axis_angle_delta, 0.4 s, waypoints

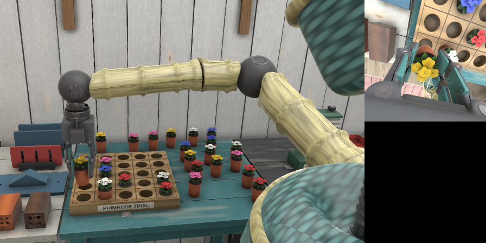R 767 83 988, 0 -1 -100, -44 -90 0, 38. Base. Camera -78 382 1475, 74 -56 -37, -59 -81 5

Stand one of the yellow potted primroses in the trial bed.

position: 0.1 -0.1 -1.1; rotation: 0.68 -0.73 0.03 0.4; gripper: 3.5
base: 0.0 0.0 0.0
